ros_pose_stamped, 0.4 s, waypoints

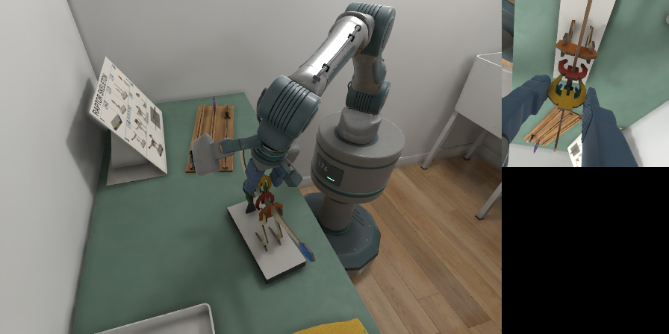R 664 165 193, 5 -32 -94, 98 -15 10, 51. Camera 923 532 649, -43 -61 -66, -82 57 0
pose: {position: {x: 0.6642, y: 0.1652, z: 0.1928}, orientation: {x: 0.752, y: 0.637, z: -0.086, w: 0.142}}
gripper: {position: 0.0511}

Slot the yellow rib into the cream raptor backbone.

pose: {position: {x: 0.6641, y: 0.1648, z: 0.1874}, orientation: {x: 0.752, y: 0.637, z: -0.086, w: 0.142}}
gripper: {position: 0.0482}
